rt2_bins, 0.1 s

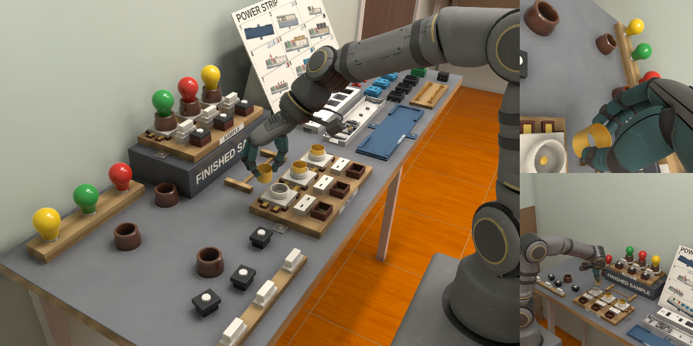R 489 -19 87, 10 -9 -99, 71 71 1, 22, tips 13 22 104, 20 56 105, 5 57 105. Base. Camera 92 645 578, 44 -71 -54, -85 -52 0

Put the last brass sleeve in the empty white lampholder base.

0 124 127 125 126 126 128 233 128 128 128 128 128 128 128 128 128 128 128 128
